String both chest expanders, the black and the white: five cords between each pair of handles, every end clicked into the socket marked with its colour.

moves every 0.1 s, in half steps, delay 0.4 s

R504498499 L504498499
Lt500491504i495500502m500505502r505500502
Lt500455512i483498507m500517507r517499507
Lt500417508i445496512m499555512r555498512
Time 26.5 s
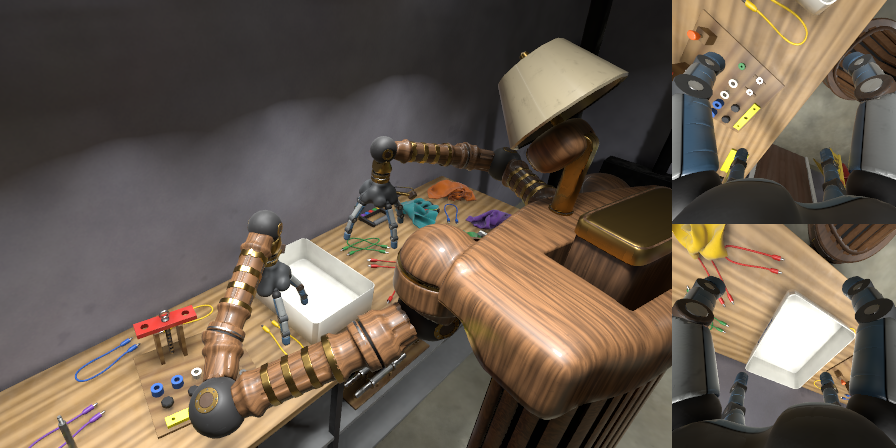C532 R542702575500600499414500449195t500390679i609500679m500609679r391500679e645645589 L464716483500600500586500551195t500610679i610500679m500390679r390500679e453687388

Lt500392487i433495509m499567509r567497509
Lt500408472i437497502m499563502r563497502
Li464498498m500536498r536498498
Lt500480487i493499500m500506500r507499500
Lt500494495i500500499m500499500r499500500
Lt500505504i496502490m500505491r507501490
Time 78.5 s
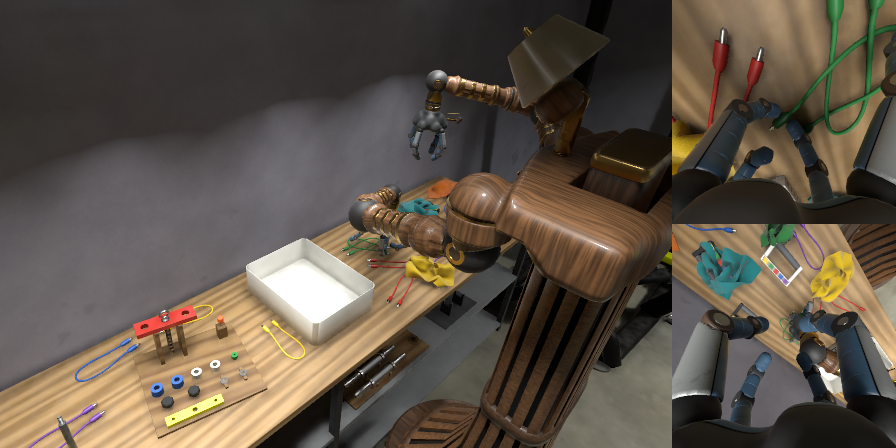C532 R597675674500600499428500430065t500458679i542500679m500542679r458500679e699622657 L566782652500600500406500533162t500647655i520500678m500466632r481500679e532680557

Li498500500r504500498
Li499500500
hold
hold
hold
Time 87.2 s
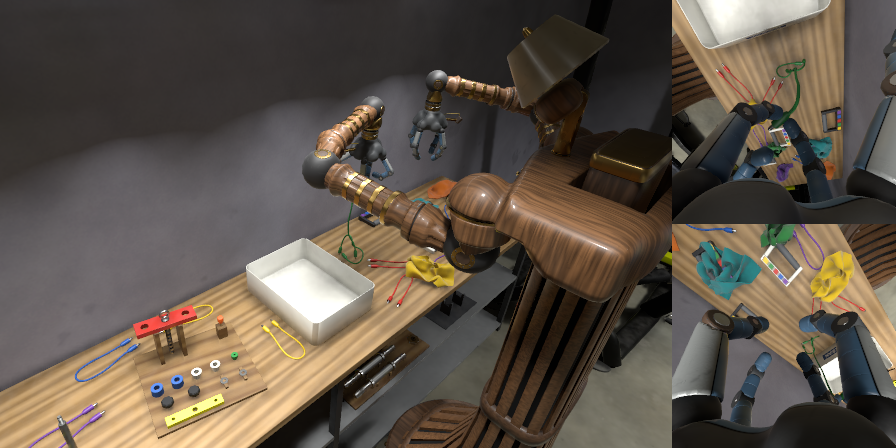C532 R597675674500600499428500430065t500458679i542500679m500542679r458500679e699622657 L537687631500600501403500526162t500647655i515500679m500466632r488500677e497629534

L499498496
hold
hold
hold
hold
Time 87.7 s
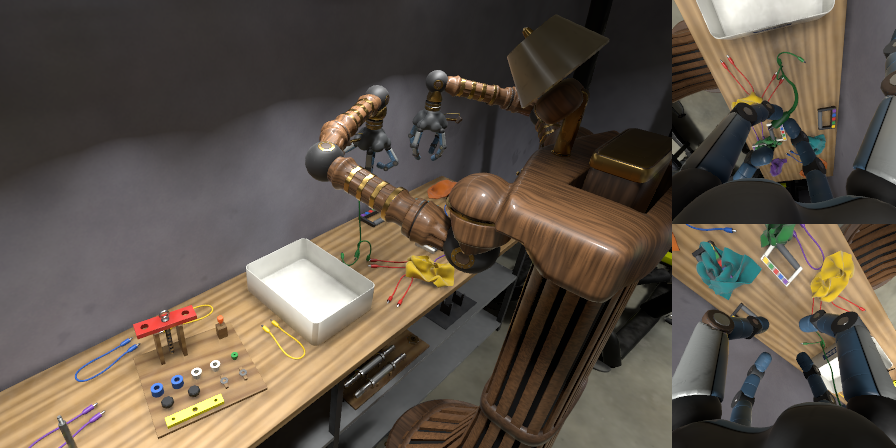C532 R597675674500600499428500430065t500458679i542500679m500542679r458500679e699622657 L539679631500600500402500519162t500647655i515500679m500466632r488500677e499625535

hold
hold
hold
hold
hold
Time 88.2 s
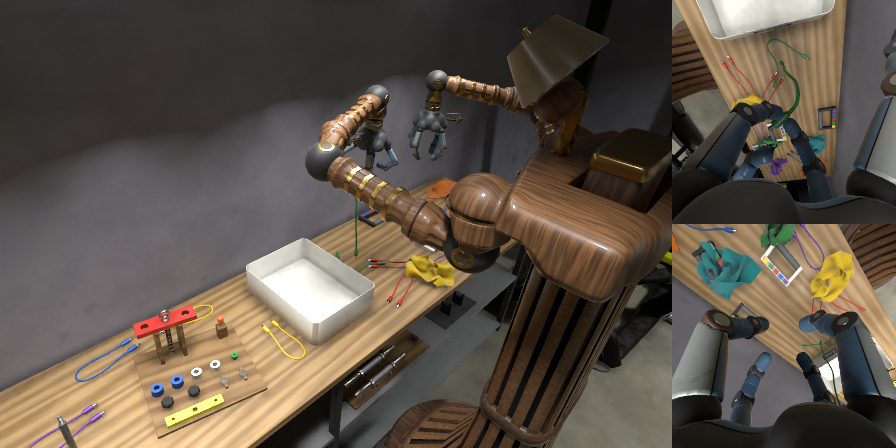C532 R597675674500600499428500430065t500458679i542500679m500542679r458500679e699622657 L539679631500600500402500520162t500647655i515500679m500466632r488500677e499625535

hold
L501488490500498500500
L501472480500496500500
L499450466500492500500e494476485
L497434454500490500500e488466471
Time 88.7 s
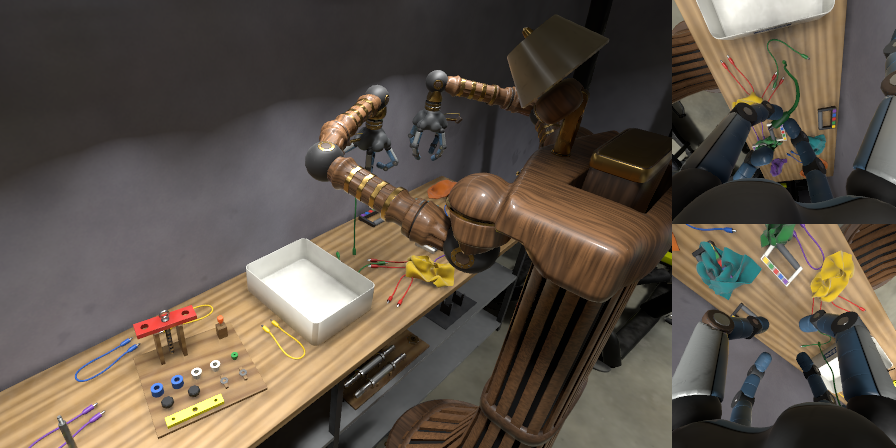C532 R597675674500600499428500430065t500458679i542500679m500542679r458500679e699622657 L539679631500600500402500520162t500647655i515500679m500466632r488500677e499625535

L495428440500486500500e485462466
L489430429500484500500e479460453
L479444414500482498500e473442427
L469462401498482498500e467450412
L460478395498480498500e462476409
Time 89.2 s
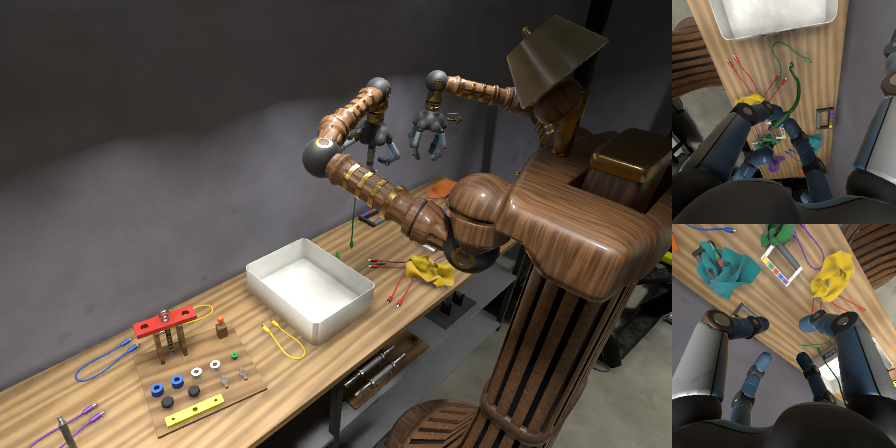C532 R597675674500600499428499430065t500458679i542500679m500542679r458500679e699622657 L539670625500600500401500514162t500647655i515500679m500466632r488500677e496619531

L456492393498480498500e462494405
L456500391498480498500e463504400
L456500391498480498500e469504397
L455498389498482498500e474504395
L455498389498482498500e480508394
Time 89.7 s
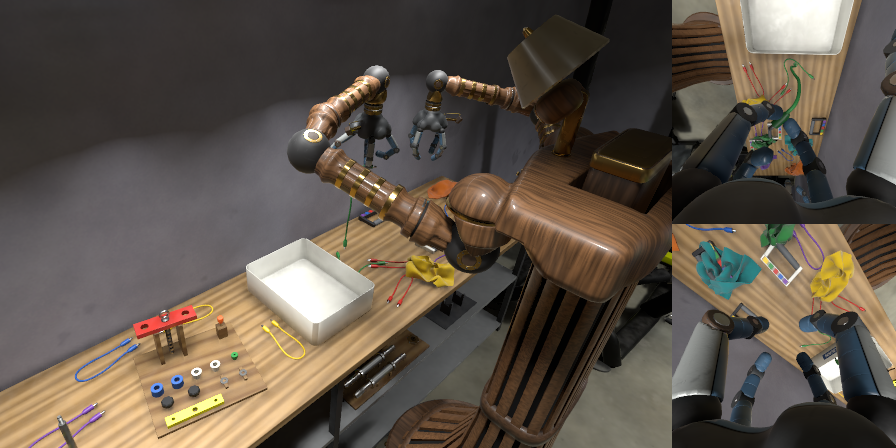C532 R597675674500600499428499430065t500458679i542500679m500542679r458500679e699622657 L532657601500600501400500497162t500647655i515500679m500466632r488500677e487607508

L455500389498480498500e486510393
L454500392498480498500e492512390
L454500392498480500500e498514389
L455502389498480500500e506514390
L455500389498480498500e512516389
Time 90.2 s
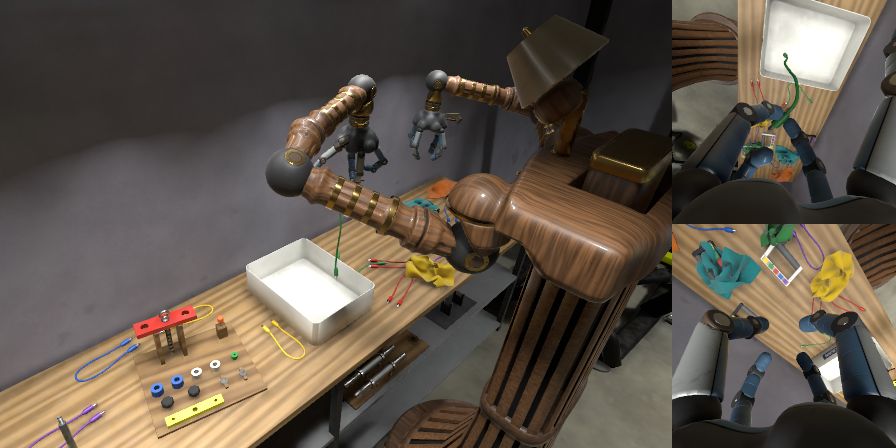C532 R597675674500600499428499430065t500458679i542500679m500542679r458500679e699622657 L520657572500600501402500478162t500647655i515500679m500466632r488500677e479607477

L456500391498480498500e518518390
L456500391498482500500e525520393
L456500391498482500500e531522394
L458500393498480498500e536524400
L460506395498480498500e542522403
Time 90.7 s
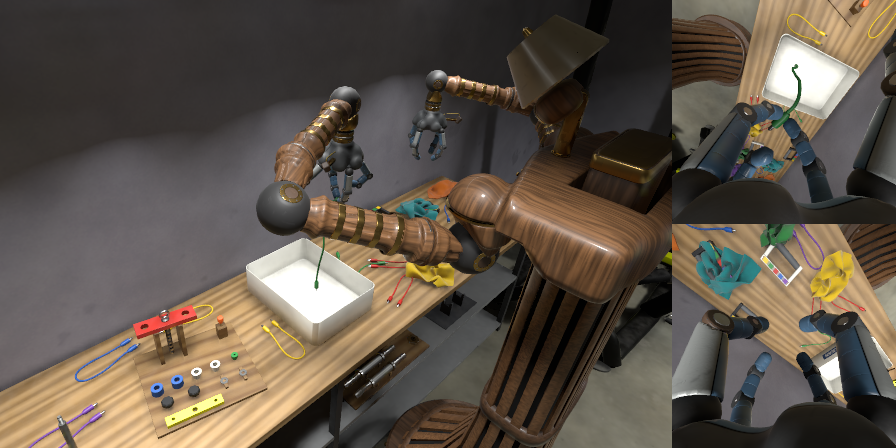C532 R597675674500600499428499430065t500458679i542500679m500542679r458500679e699622657 L508657542500600501409501460162t500647655i515500679m500466632r488500677e480611444

L463518400498484500500e562488400
L468532408498488500500e578458401
L479544416498490500500e565484420
L485554427e542528439
L489564441e529548451
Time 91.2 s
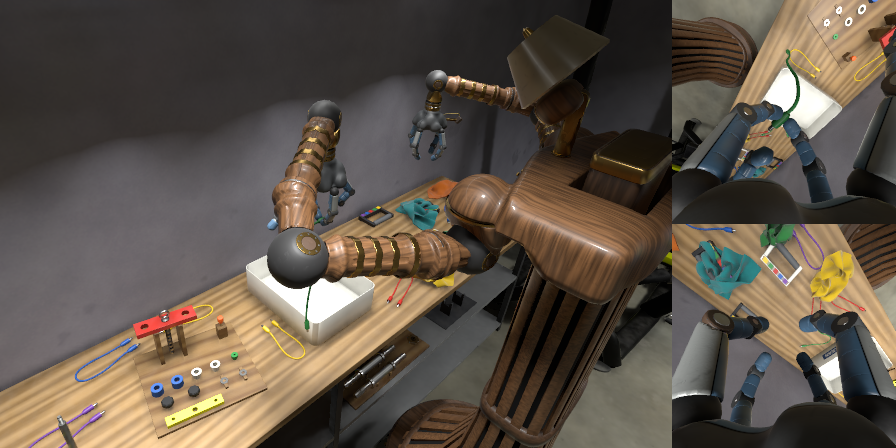C532 R597675674500600499428500430065t500458679i542500679m500542679r458500679e699623657 L496658513501600501418501443162t500647655i515500679m500466632r488500677e490617412

L492570449498498502500e526552456
L495570452e525550462
L499564456e525546466
L501546465500500500500e519532479
L501528478
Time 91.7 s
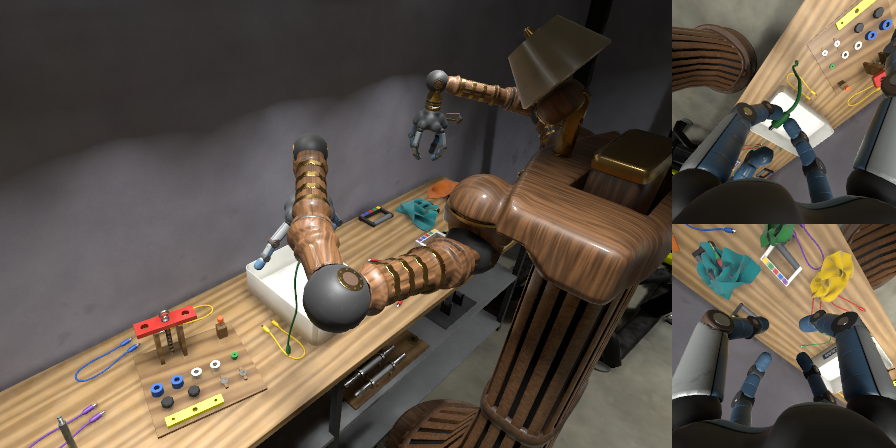C532 R597675674500600500428500430065t500458679i542500679m500542679r458500679e699623657 L490671492501600501422501438162t500647655i515500679m500466632r488500677e506619390

L503512492
hold
L502498500
hold
hold
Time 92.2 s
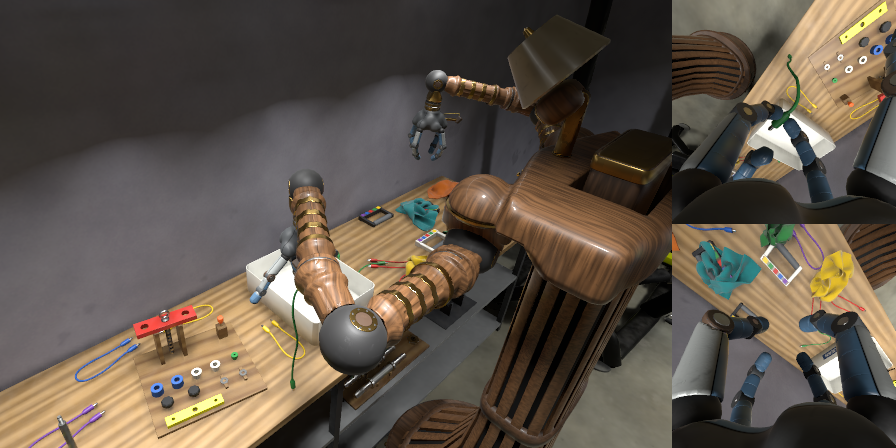C532 R597675673500600500428500430065t500458679i542500679m500542679r458500679e699622657 L488687481501600501422501437162t500647655i515500679m500466632r488500677e514630381

hold
hold
hold
hold
hold
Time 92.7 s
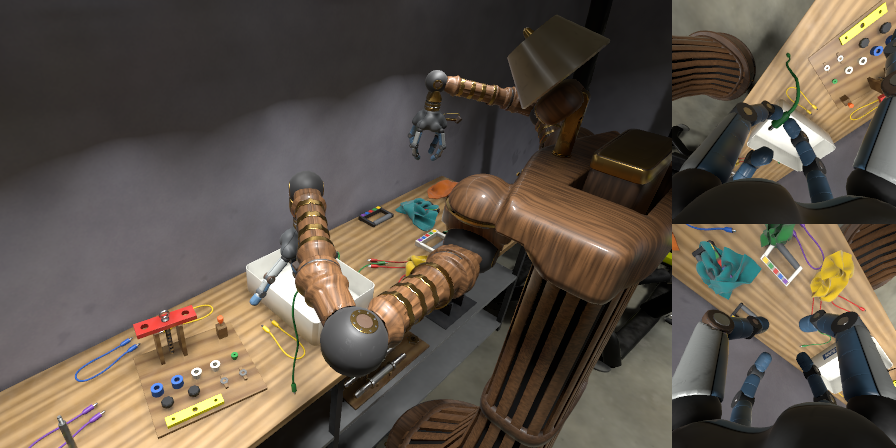C532 R597675674500600500428500430065t500458679i542500679m500542679r458500679e699622657 L488687481500600500422501437162t500647655i515500679m500466632r488500677e514631381

L504498499
L504498501
hold
hold
hold
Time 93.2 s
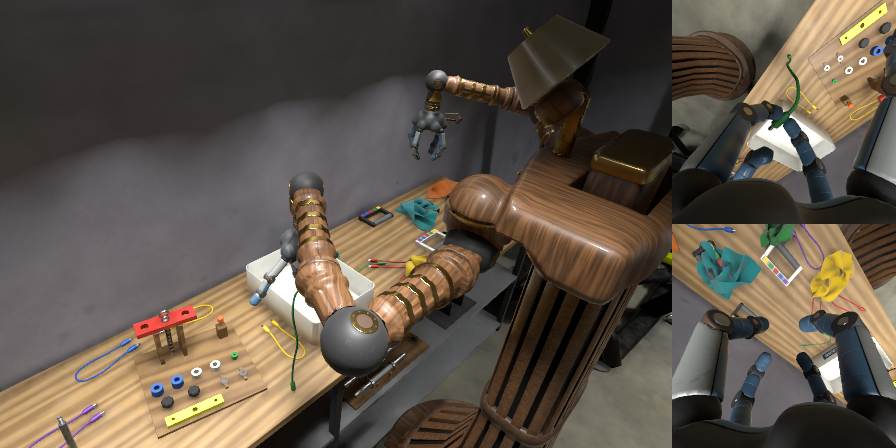C532 R597675674500600500428500430065t500458679i542500679m500542679r458500679e699622657 L488687481500600500422501437162t500647655i515500679m500466632r488500677e514631381

hold
hold
hold
hold
hold
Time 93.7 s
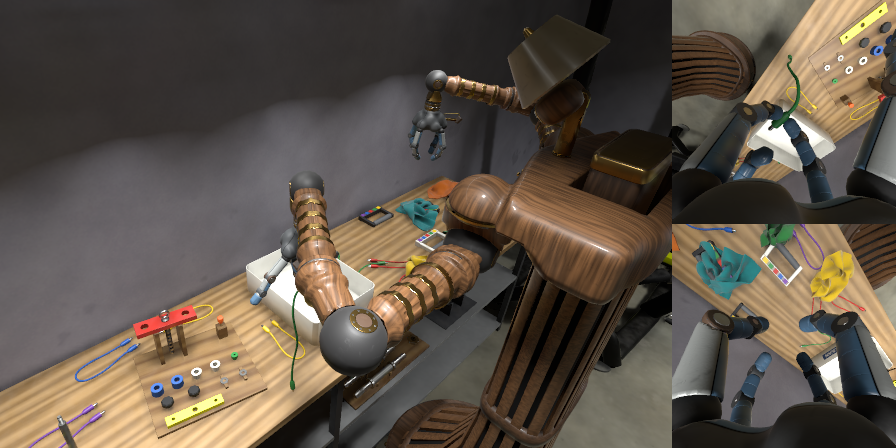C532 R597675674500600500428500430065t500458679i542500679m500542679r458500679e699622657 L488687482500600500422500437162t500647655i515500679m500466632r488500677e513631381

hold
L509510505
L514524510
L521544521
L529560530
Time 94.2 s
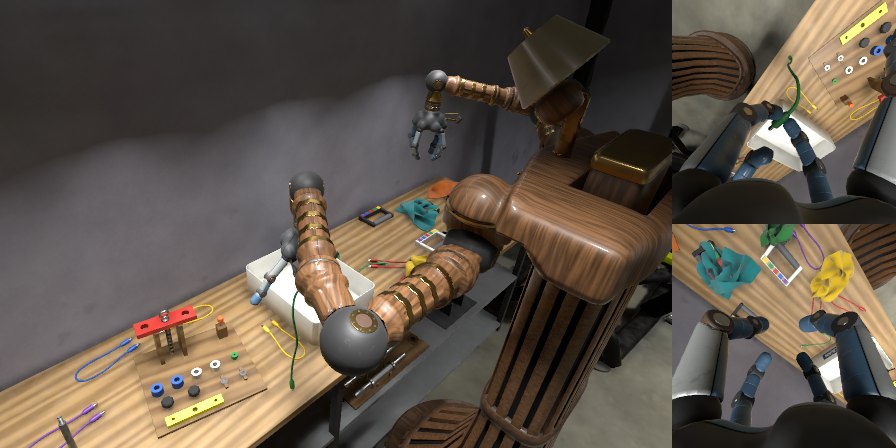C532 R597675674500600500428500430065t500458679i542500679m500542679r458500679e699622657 L488687482500600500422501437162t500647655i515500679m500466632r488500677e513631381

L536570535500500502500e470528527
L538572535
L542572536
L546572538
L548574537
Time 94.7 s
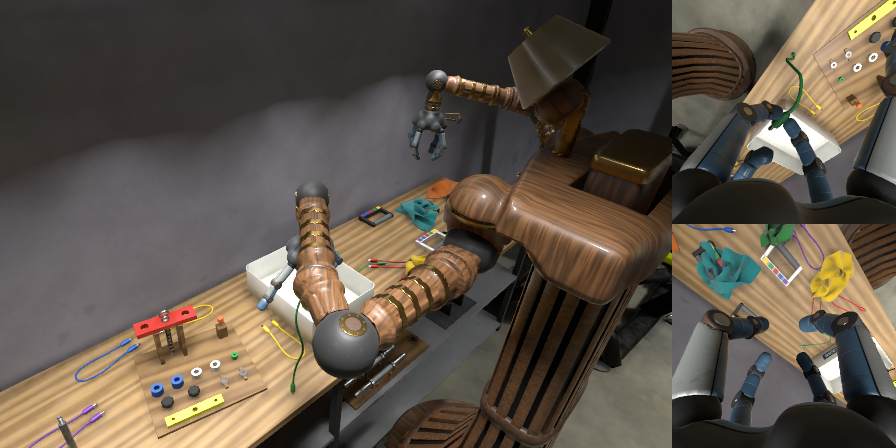C532 R597675674500600500428500430065t500458679i542500679m500542679r458500679e699622657 L493697486500600500422500437162t500647655i515500679m500466632r488500677e510636384

L548574537
L548572539500500500500
L550572539
L550572539
L550572539
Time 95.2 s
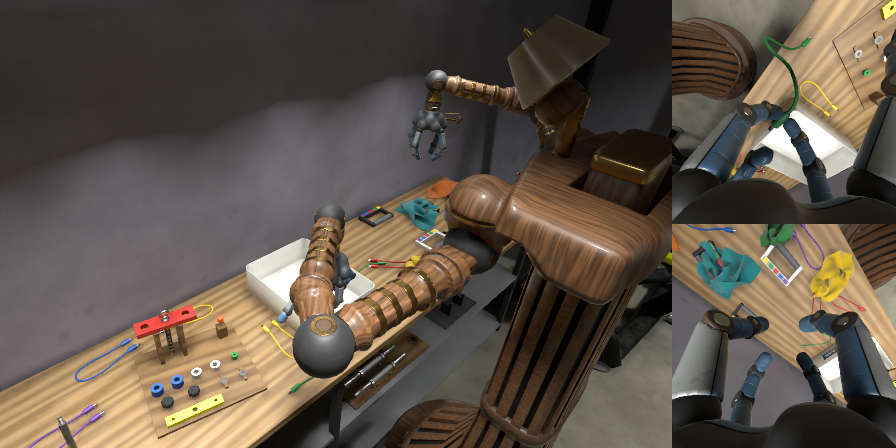C532 R597675674500600500428500430065t500458679i542500679m500542679r458500679e699622657 L504718497500600500422500437162t500647655i515500679m500466632r488500677e501647393

L550572537
L548570537
L548566537
L550566537
L550564537
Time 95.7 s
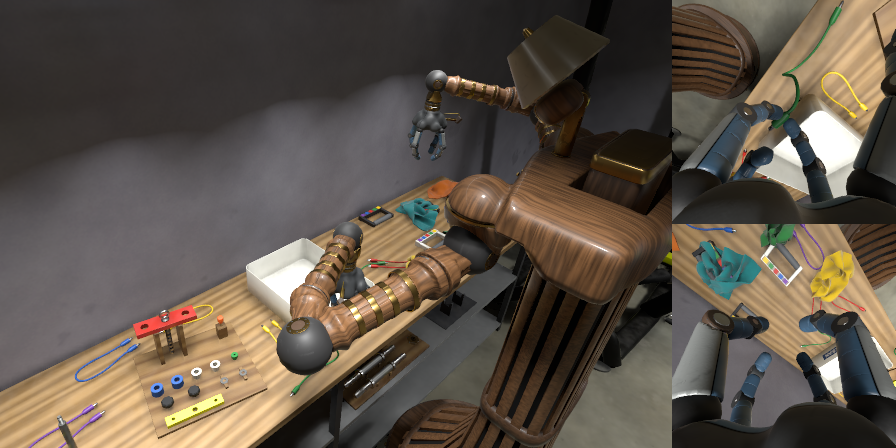C532 R597675674500600500428500430065t500458679i542500679m500542679r458500679e699622657 L519741509500600499422500437162t500647655i515500679m500466632r488500677e491667411

L550562537
L548562537
L548562537
L548558535
L545552532
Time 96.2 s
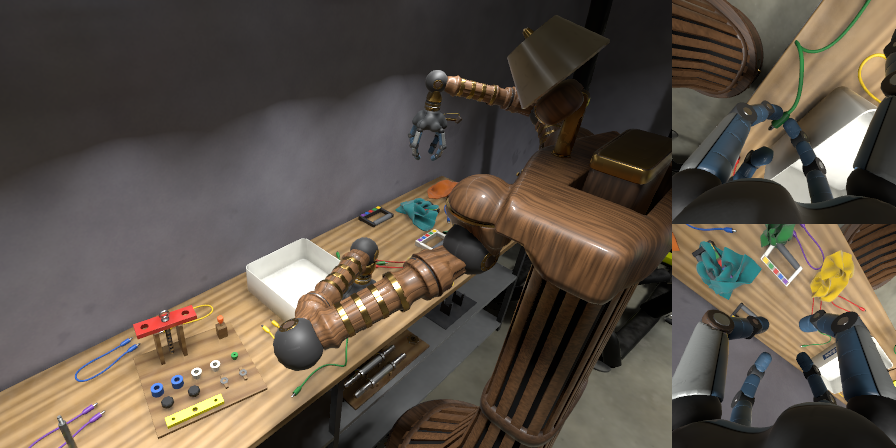C532 R597675674500600500428500430065t500458679i542500679m500542679r458500679e699622657 L531759519500600499422499437162t500647655i515500679m500466632r488500677e489681424

L539540529
L534530523
L527522518
L520516513
L511508506
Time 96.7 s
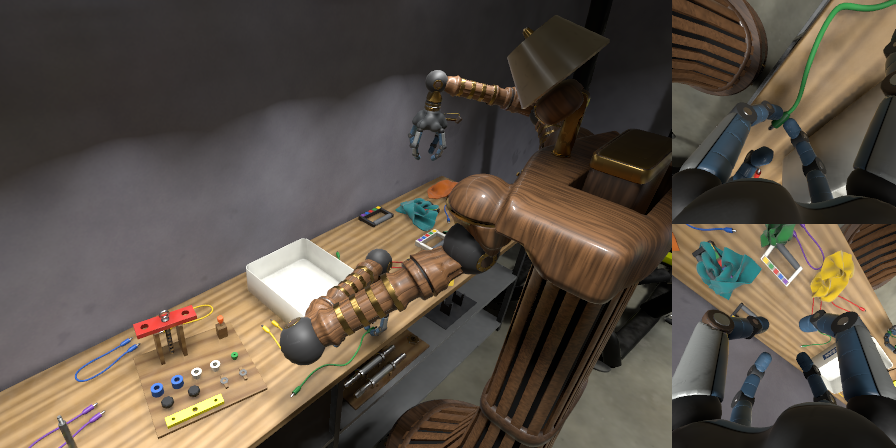C532 R597675674500600500428500430065t500458679i542500679m500542679r458500679e699622657 L545777530500600499422499437162t500647655i515500679m500466632r488500677e491699443

hold
hold
hold
hold
hold
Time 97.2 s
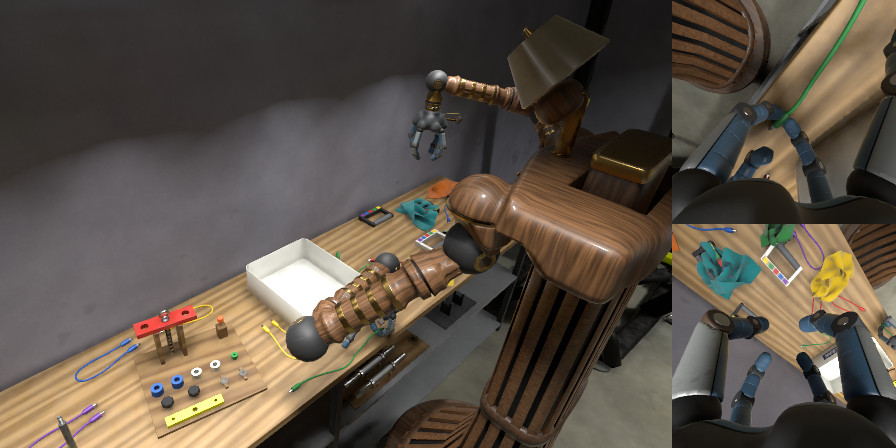C532 R597675674500600500428500430065t500458679i542500679m500542679r458500679e699622657 L550781535500600499422499437162t500647655i515500679m500466632r488500677e493703448

L497500496
hold
hold
hold
Li504500500r492500501
Li507500500
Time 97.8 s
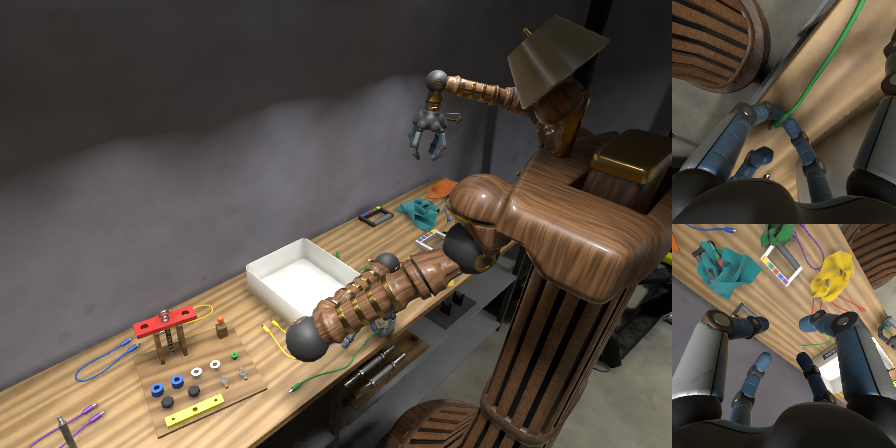C532 R597675674500600499428500430065t500458679i542500679m500542679r458500679e699622657 L550781534500600500422500437162t500647655i515500679m500466632r488500677e493703448

Li508500500r492500500
Li505500501r492500500
Li500500501r498500501
Li498500500r500500501
Li495500500r502500501
Li494500500r502500500
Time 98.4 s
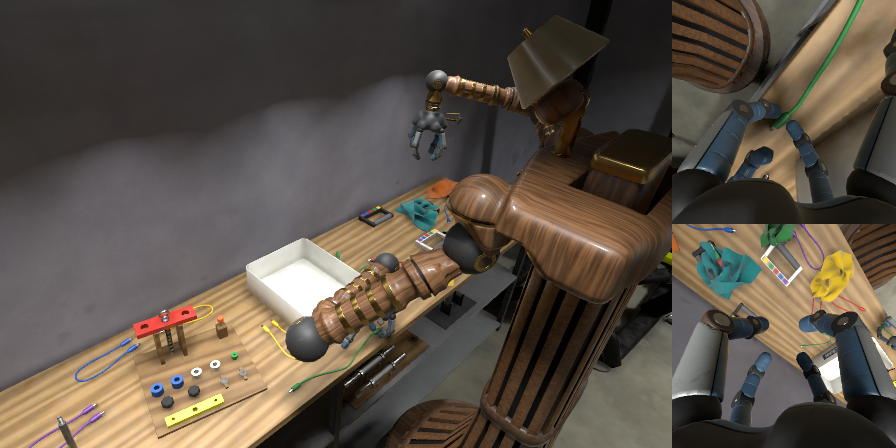C532 R597675674500600499428500430065t500458679i542500679m500542679r458500679e699622657 L550782534500600500422500437162t500647655i521500678m500466632r481500678e493703448

Li497500500
hold
Li502501500
Li504501500
R500500498 L502496498i506501500
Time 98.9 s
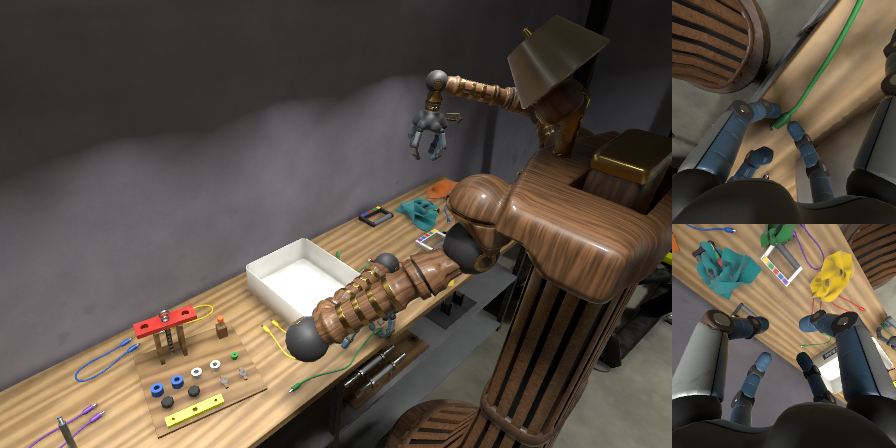C532 R597675674500600500428500430065t500458679i542500679m500542679r458500679e699622657 L550781534500600500422500437162t500647655i518500679m500466632r479500678e493703448

R498508502500498500500 L502486498
R493522507500494500500 L500470498i501500500
R486546516500488500500e481526509 L500442498500496500500i498499500
R479568525500482500500e473538512 L500414498500490500500
R477586534502478500500e470550513 L497394496500482500500
R471598539502476500500e467556511 L489386494500472500500
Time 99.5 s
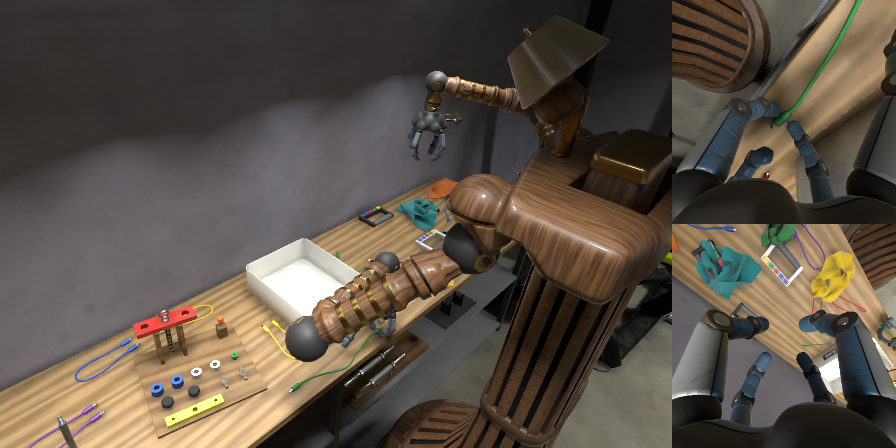C532 R597676675500600499429500430065t500458679i542500679m500542679r458500679e698623657 L550779534500600500422500437162t500647655i522501679m500466632r480500678e492703448

R470604541502474502500e463560511 L459402480500462500500r500500501
R468604541502474502500e461560508 L424426465500456500500e504474431
R469604539502474502500e458558506 L400454454500456500500e511478407
R469604539502474502500e452560505 L389476448500456500500
R470600543504474501500e450554503 L385480448500454500500
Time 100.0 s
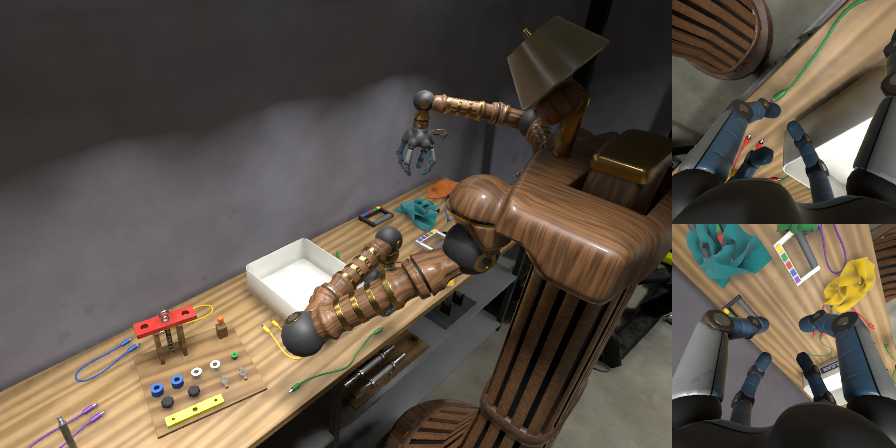C532 R590699684501600499444499417065t500458679i543500679m500542679r458500679e692634660 L547753533500600500435500424162t500647655i520500679m500466632r480500678e490699448

R470604541504474501500e449556499 L385482448498454500500
R470606543502474502500e447556496 L385482450498456500500
R470606545502474502500e437550495 L388482452500456500500
R470606543502474502500 L390484452500456502500
R470600541504474501500 L390482452498458502500e511478464
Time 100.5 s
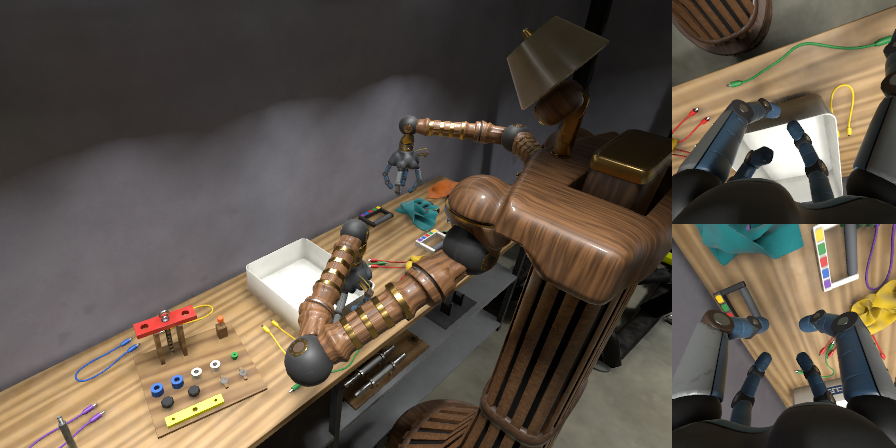C532 R581729696501600499467499406065t500458679i543500679m500542679r457500679e681650662 L518743521500600501473501404162t500647655i520500679m500466632r480500679e495693423

R475590538504478501500 L400484454498462502500e493438467
R478576532504482501500 L416486462500466502500e481408466
R487552522504488501500 L441488472500476502500e485432480
R494530513504492501500 L467490483500486502500e493472495
R499510508 L489494494
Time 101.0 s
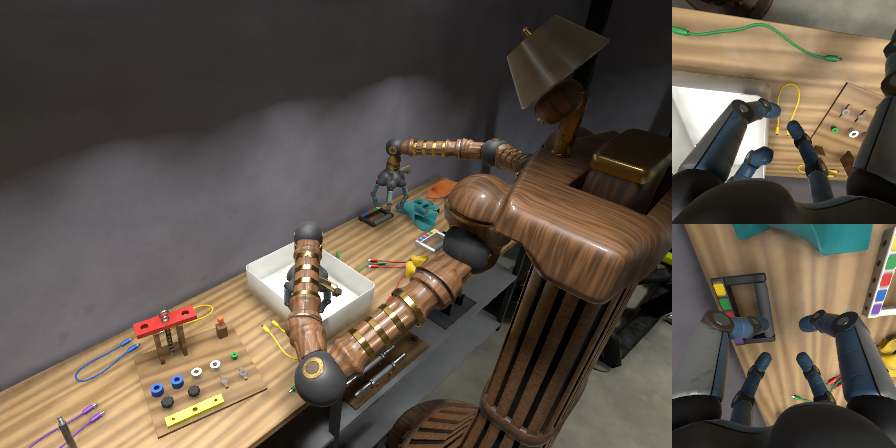C532 R572758708501600498491498400065t500458679i543500679m500542679r457500679e664665660 L487739508501600500514500401162t500647655i520500679m500466632r480500679e502688407

L500498498
hold
L502498500500500500500
hold
hold
